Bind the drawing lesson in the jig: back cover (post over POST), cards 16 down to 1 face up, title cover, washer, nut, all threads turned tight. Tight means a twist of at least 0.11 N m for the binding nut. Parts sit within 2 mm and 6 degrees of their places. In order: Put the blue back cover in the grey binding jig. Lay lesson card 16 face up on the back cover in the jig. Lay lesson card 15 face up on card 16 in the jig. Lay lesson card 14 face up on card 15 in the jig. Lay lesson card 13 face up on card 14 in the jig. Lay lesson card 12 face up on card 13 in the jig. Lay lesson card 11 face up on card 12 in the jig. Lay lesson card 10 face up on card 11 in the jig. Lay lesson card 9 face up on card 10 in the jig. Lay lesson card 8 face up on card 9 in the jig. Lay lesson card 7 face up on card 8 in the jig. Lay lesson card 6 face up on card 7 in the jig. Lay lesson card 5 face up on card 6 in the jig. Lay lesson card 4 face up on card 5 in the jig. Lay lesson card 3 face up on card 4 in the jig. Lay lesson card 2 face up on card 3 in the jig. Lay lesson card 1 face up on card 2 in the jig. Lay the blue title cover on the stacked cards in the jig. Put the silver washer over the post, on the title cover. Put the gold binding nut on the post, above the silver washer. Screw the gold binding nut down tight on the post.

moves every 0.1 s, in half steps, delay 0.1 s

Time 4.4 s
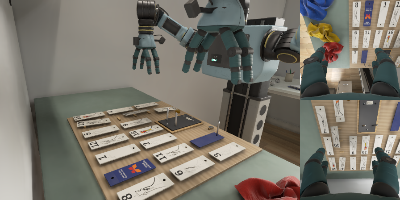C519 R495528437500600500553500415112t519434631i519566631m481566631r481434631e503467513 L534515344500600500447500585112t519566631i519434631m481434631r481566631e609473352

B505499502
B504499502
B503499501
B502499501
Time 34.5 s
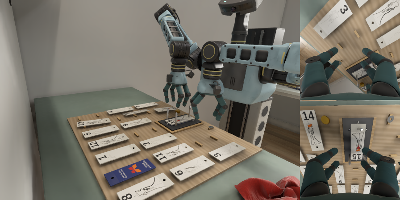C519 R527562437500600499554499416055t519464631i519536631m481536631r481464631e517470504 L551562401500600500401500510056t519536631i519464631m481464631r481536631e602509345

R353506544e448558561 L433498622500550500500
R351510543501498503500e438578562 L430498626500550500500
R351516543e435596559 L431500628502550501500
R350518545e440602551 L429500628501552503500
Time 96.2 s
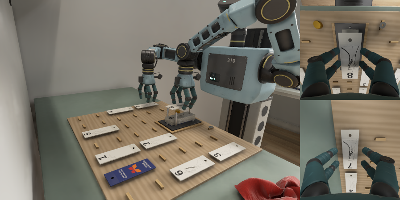C519 R497575484500600500555500416056t519464631i519536631m481536631r481464631e515517558 L536564433500600500554500416044t519530631i519470631m481470631r481530631e584472385

R504530498 L508508503e505490518
R502542497e495514497 L506512502e502490521
R502542497 L504518501e498494520
R504534498 L503518499e496494519
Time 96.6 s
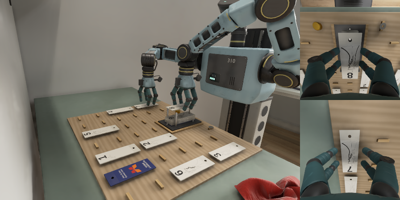C519 R497580484500600500555500416056t519464631i519536631m481536631r481464631e514518558 L537566433500600500554500416044t519530631i519470631m481470631r481530631e584471388

R503520499 L503514499
hold
hold
hold
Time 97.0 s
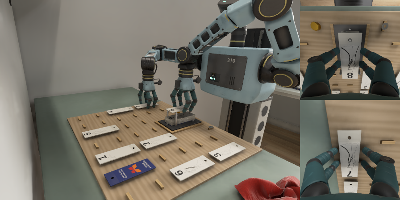C519 R498583484500600500555500416056t519464631i519536631m481536631r481464631e514519557 L537568434500600500554500416044t519530631i519470631m481470631r481530631e584470390

hold
L504506498
Rt500505500i500495500m500495500r500505500 L504514498e498498513
R501500498 L503528499e493496527
R501502498t500505500i500495500m500495500r500505500 L503536499e491496538
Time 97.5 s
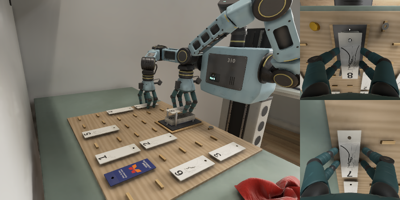C519 R498583484500600500555500416052t519466631i519534631m481534631r481466631e514519557 L537569433500600500554500416044t519530631i519470631m481470631r481530631e584470391

Rt500505500i500495500m500495500r500505500 L503536499e490500532
Rt500501500i500499500m500499500r500502500 L501530498i500505499m500505499r500494499
Rt500504499i500494499m500494499r500506499 L501520498t500499500i500502500m500502500r500498500
R503498499t500505499i500491498m500491498r500509498 L501512498t500501500i500499500m500499500r500501500
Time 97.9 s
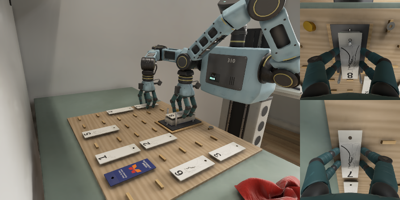C519 R497584484500600500555500416046t519469631i519532631m481531631r481469631e514519557 L537575433500600500554500416044t519530631i519470631m481470631r481530631e582470396

R503488499 L503506499t500504500i500497500m500497500r500503500
R505474496 L503500499t500505500i500495500m500495500r500505500
R518452481 L503488499i500496500m500496500
R533436459 L503472499m500497500
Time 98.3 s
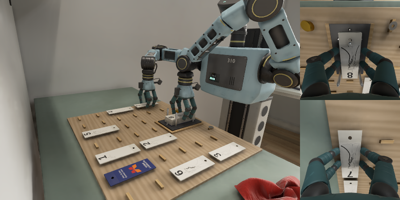C519 R498582483500600500555500416044t519470631i519530631m481530631r481470631e514519557 L537576433500600500554500416052t519534631i519466631m481467631r481534631e581470396

R554434433 L503442495m500498500
R571438411 L503420482
R584444395 L500424447
R590448387 L499446407
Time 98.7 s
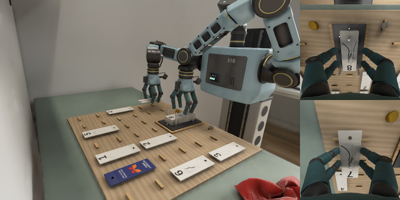C519 R505572473500600500555500416044t519470631i519530631m481530631r481470631e509513551 L537567432500600500554500416055t519535631i519465631m481464631r481536631e585468394

R592452384 L495472373
R592454384 L495490356
R595464381e483418352 L494504350500498500500
R596474382e522380345 L495516348
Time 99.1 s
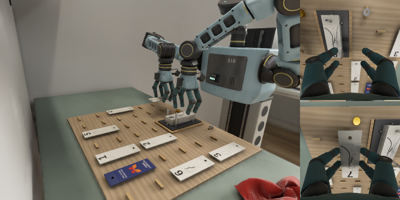C519 R518564456499600501555501416044t519470631i519530631m481530631r481470631e501501531 L536562414500600501553501416055t519535631i519465631m481464631r481536631e593467383

R593486387e555364346 L495526348
R582494399e574374361 L497534350e524552412
R563498419e568410394 L497536350e526572399
R543500442e551446426 L496538351e529590391
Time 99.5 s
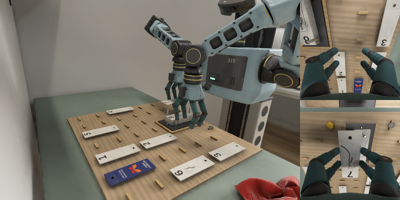C519 R532562439500600501555501417044t519470631i519530631m481530631r481470631e506482507 L535566390500600501554501416055t519535631i519465631m481464631r481536631e598472371

R524506465e531472456 L493540352e532600398
R511510484 L493540359e533602411
R505512496 L494536375e525590432
R503510499 L498528397e520574450
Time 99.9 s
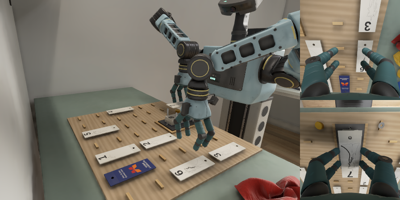C519 R536563433500600501555501416044t519470631i519530631m481530631r481470631e512475498 L533572368500600502554502416055t519536631i519465631m481464631r481536631e603486354

R502508501 L498520428e513554467
L499512456e506538480
L500506476
hold
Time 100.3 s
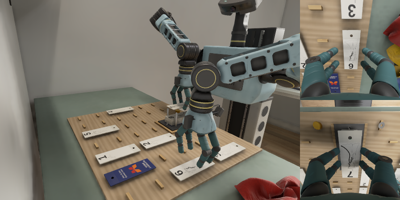C519 R537564432500600500555500416044t519470631i519530631m481530631r481470631e513475497 L533575356500600501554501416055t519535631i519465631m481464631r481536631e606496348

hold
hold
L501498503
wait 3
R501500506 L499498504
hold
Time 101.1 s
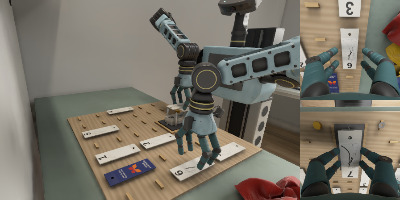C519 R536564433500600500555500416044t519470631i519530631m481530631r481470631e513476497 L533575356500600500554500416055t519535631i519465631m481464631r481536631e606497347

L499498504
hold
hold
hold
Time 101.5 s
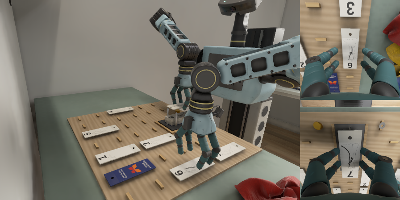C519 R536564433500600500555500416044t519470631i519530631m481530631r481470631e512476497 L533575356500600500554500416055t519535631i519465631m481464631r481536631e606497347

R497500501 L501506503
R496504499 L501514503e496516495
R496508499 L501530503e494530491
R499514502 L501542503e494538488
R501518503 L501542503e494540488
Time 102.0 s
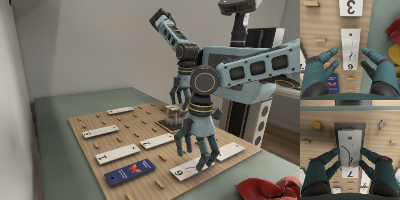C519 R536565433500600500555500416044t519470631i519530631m481530631r481470631e512476497 L533578356500600500554500416055t519535631i519465631m481464631r481536631e605498347

R501518503e505498489 L501534503e495534489
R502514501 Le497524493
L502510501
hold
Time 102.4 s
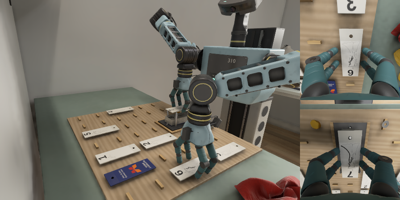C519 R536568433500600500555500416044t519470631i519530631m481530631r481470631e513476496 L533583356500600500554500416055t519535631i519465631m481464631r481536631e605504345

R501500503
hold
hold
R502512501
R502524501e507496483 Lt500495500i500505500m500505500r500495500
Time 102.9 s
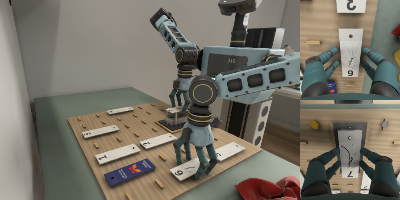C519 R536568433500600500555500416044t519470631i519530631m481530631r481470631e513476495 L533583356500600500554500416055t519535631i519465631m481464631r481536631e605504345

R502536501e513494475 L501500503
R501538503t500504499i500494499m500494499r500506499e515494474 L501502503t500495500i500505500m500505500r500495500
R502530504t500501500i500498500m500498500r500502500e512496479 Lt500495500i500505500m500505500r500495500
R501518503t500499500i500501500m500501500r500499500 Lt500499500i500502500m500501500r500499500
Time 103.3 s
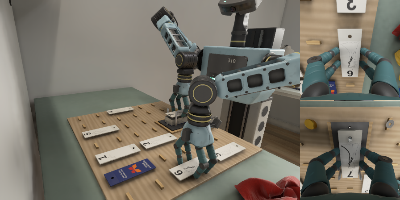C519 R536573433500600500555500416044t519470631i519530631m481530631r481470631e514475492 L533583356500600500554500416046t519531631i519468631m481469631r481532631e605504345

Rt500497500i500503500m500503500r500497500 Lt500497500i500507499m500506499r500494499
Rt500495500i500505500m500505500r500495500 L502498501t500495499i500509498m500509498r500492498
R502488501 L502488501
R502472501t500497500 L503474507m500507499r500492499
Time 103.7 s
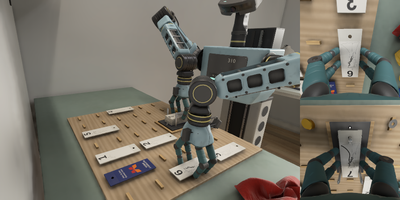C519 R536575433500600500555500416052t519466631i519534631m481534631r481466631e515475491 L533584356500600500554500416044t519530631i519470631m481470631r481530631e605505345

R496442499 L503454527
R481422496 L504438554
R444428486 L504436590
R406450474 L506442618
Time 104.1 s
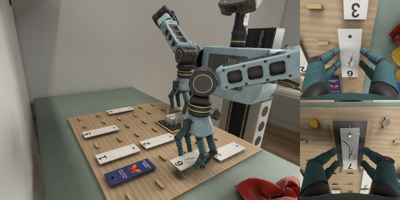C519 R534567432500600500555500416055t519464631i519536631m481536631r481465631e516473495 L533577360500600500554500416044t519530631i519470631m481470631r481530631e606502345

R374476464 L505452637
R359494458 L507456645
R354510458 L509458649e453456540
R354520458 L510456651
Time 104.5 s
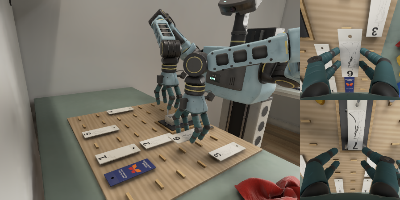C519 R516562426501600500555500416055t519464631i519536631m481536631r481465631e511477497 L533569381500600500554500416044t519530631i519470631m481470631r481530631e602497349

R354530458 L512460652
R354534458 L511464653
R354536458e468578448 L510476655e436452575
R354536458e471590443 L510484655e442424608
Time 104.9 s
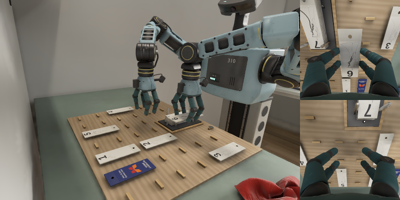C519 R493566419501600501555500416055t519464631i519536631m481536631r481465631e506486491 L535563404500600499554500416044t519530631i519470631m481470631r481530631e594490356

R357536457 L508494647e453408631
R362536461 L508498632e468412638
R380530466 L507500602e479436615
R402526469 L506502572e488462581
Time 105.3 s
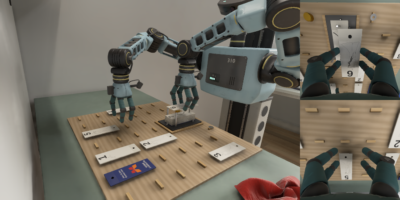C519 R471572412502600501555500416055t519464631i519536631m481536631r481465631e503499482 L536562426500600499554499416044t519530631i519470631m481470631r481530631e586477374

R434518476 L503504541e491482548
R460512484 L502510521
R481506492 L502512508
L502512504
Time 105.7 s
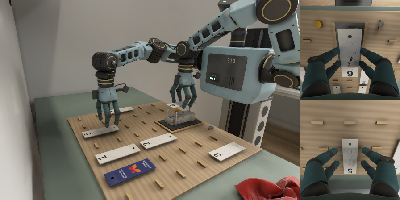C519 R460574409501600500555500416055t519464631i519536631m481536631r481465631e505511470 L536563433500600500554500416044t519530631i519470631m481470631r481530631e584472385

hold
hold
hold
hold
hold
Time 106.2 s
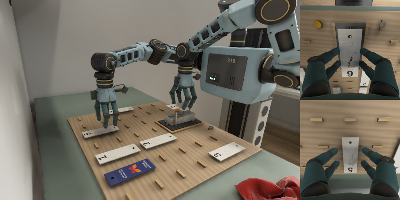C519 R459575408500600500555500416055t519464631i519536631m481536631r481465631e506513469 L536564433500600500554500416044t519530631i519470631m481470631r481530631e583472385

hold
L503500499
R506498502
hold
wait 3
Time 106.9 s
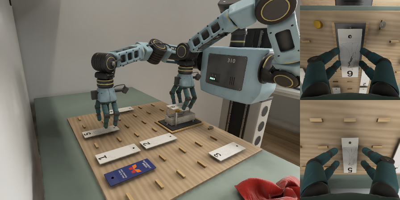C519 R460575408500600500555500416055t519464631i519536631m481536631r481465631e506512469 L536564433500600500554500416044t519530631i519470631m481470631r481530631e584472385

R503506502 L501502498e501498506
R503514502 L499504497e500496510
R504530501 L499508497e500494514
R504542501500502500500 L499512497e497494518
R504542501 L500518500e496496519
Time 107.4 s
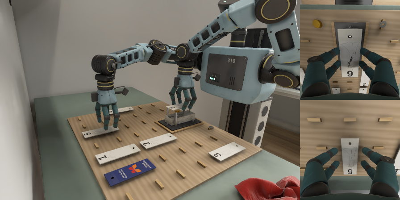C519 R460577408500600500555500416055t519464631i519536631m481536631r481465631e506513469 L536565432500600500554500416044t519530631i519470631m481470631r481530631e584472386

R503534502 L502520501e495496518
R503520502 Le495498514
R503510502
L503502499
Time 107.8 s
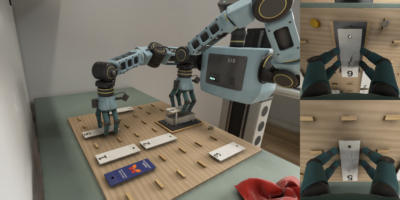C519 R460583408500600500554500416055t519464631i519536631m481536631r481465631e506516469 L535568432500600500554500416044t519530631i519470631m481470631r481530631e583471389

hold
hold
hold
R503500502t500505500i500495500m500495500r500505500 L502510501500502500500
R503502502 L502522501e490504515
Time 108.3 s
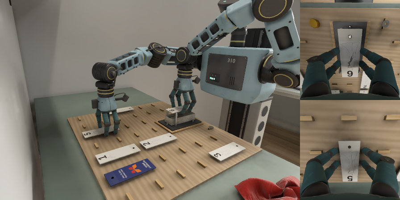C519 R460583408500600500554500416055t519464631i519536631m481536631r481465631e506516469 L535568432500600500554500416044t519530631i519470631m481470631r481530631e583471390

Rt500505500i500495500m500495500r500505500 L502532501e487504523
Rt500505500i500495500m500495500r500505500 L502534501t500497499i500506499m500505499r500494499e487502525
Rt500501500i500498500m500498500r500502500 L503526499t500499500i500502500m500502500r500498500
Rt500504500i500493499m500493499r500507499 L503516499t500501500i500499500m500499500r500501500
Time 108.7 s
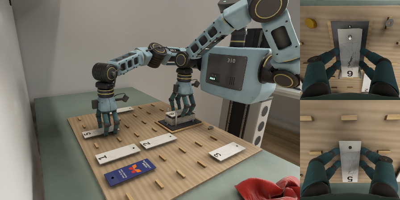C519 R460584408500600500554500416045t519470631i519531631m481531631r481469631e506516469 L535573432500600500553500415044t519530631i519470631m481470631r481530631e582471392

R504488501t500505499i500491498m500491498r500509498 Lt500503500i500497500m500497500r500503500
R506474502 Lt500505500i500495500m500495500r500505500
R523454509 L502490501
R546440517 L503474499
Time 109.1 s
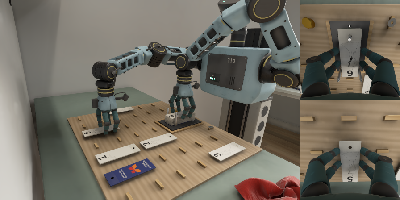C519 R460582408500600500554500416044t519470631i519530631m481530631r481470631e506516469 L535574432500600500553500415052t519534631i519466631m481466631r481534631e581471394

R578438527 L505448496
R608444538 L510428485
R630452544 L529432454
R640456548 L548452419500498500500
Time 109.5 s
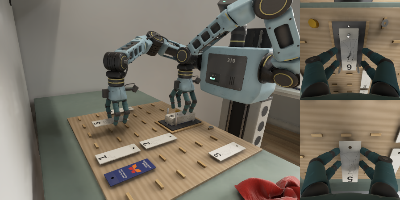C519 R471573412499600500554500416044t519470631i519530631m481530631r481470631e503503479 L536567431500600500553500415055t519535631i519464631m481465631r481536631e585469392

R642458547 L563478391
R641460546 L572498377
R640462548 L574516376
R641464549 L574528376
